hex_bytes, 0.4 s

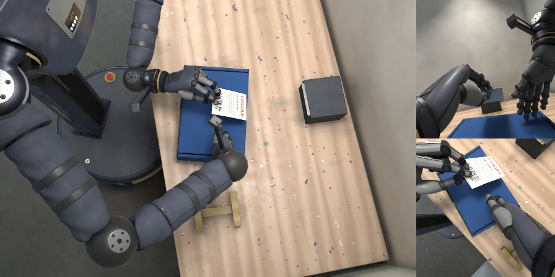R -18 1130 218, -71 70 6, 64 61 47, 30, tips 56 104 74, 27 144 96, 4 153 102, -18 144 98, -40 125 83. L 22 1093 346, 83 41 -37, -51 83 -21, 0, tips 15 -42 124, 23 -52 125, 6 -57 123, -10 -43 56, -22 -42 51. Base. Camera 1266, 1 98 21, 100 -1 0

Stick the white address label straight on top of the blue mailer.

85A7797AE800800800AEC80080080080080080080E7FF8018008008008008008007FD86A77C7CB863830FFF800800800800800800800800800800800800800800800800800800
